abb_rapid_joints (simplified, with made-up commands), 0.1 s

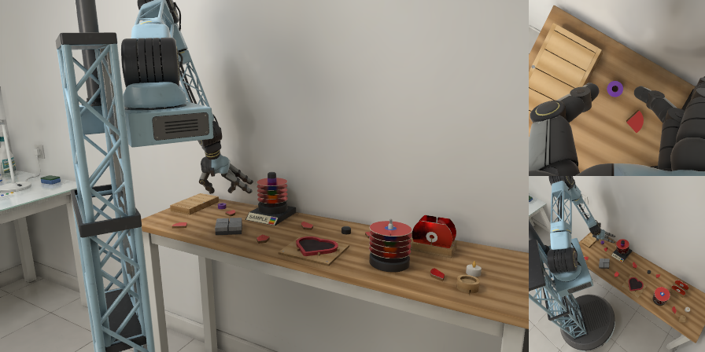R joints -75 64 -20 119 -23 -28 126, 410 510 886, 25 34 -91, 84 -55 3, 56, tips 0 -41 176, 30 122 160, 0 38 178, -30 125 157. Torso joints 757. Camera -195 -1181 1403, 42 87 -25, 90 -44 -3
MoveAbsJ [-74.6,64.3,-19.8,118.7,-23.5,-28.4,125.6], v10, fine, tool0;
g_MoveTo 55.6;
Set_thumb [0.0,-40.8,175.9];
Set_index [30.3,121.5,159.8];
Set_middle [0.0,38.1,177.9];
Set_ring [-30.3,124.5,156.8];
Set_torso [756.8];

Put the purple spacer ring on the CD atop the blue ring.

MoveAbsJ [-74.7,65.4,-19.9,118.3,-22.8,-29.2,125.5], v80, fine, tool0;
g_MoveTo 55.8;
Set_thumb [0.0,-40.7,176.0];
Set_index [30.3,125.8,155.6];
Set_middle [0.0,38.5,178.0];
Set_ring [-30.3,125.2,157.4];
